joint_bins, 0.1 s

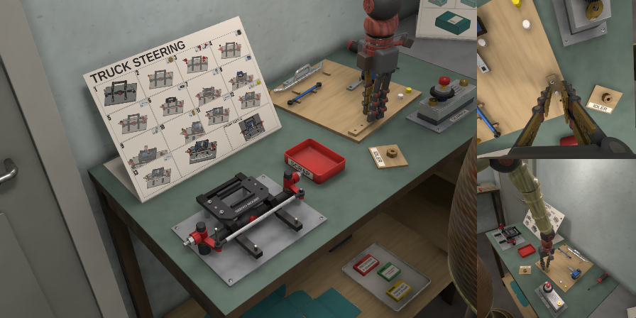R joints 7 26 44 90 1 20 -89, 535 -60 928, 0 0 -100, -99 15 1, 21. Torso joints 415. Base. Camera -200 773 1621, 68 -40 -61, -55 -83 -7

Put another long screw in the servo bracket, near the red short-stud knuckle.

128 129 128 128 128 128 128 41 128 128 128 128
